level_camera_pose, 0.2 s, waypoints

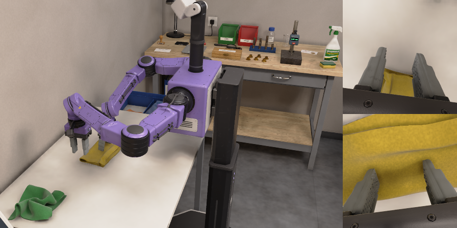R -315 985 1562, -19 98 7, -34 0 -94, 64. L -361 836 1280, 0 100 0, -96 0 26, 40. Base. Camera 1159, 1 46 89, 100 -2 0
R421746640481598507466500406064 L410709570500600500404500526040 B500500500

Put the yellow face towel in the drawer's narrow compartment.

R421749641481598507466500406064
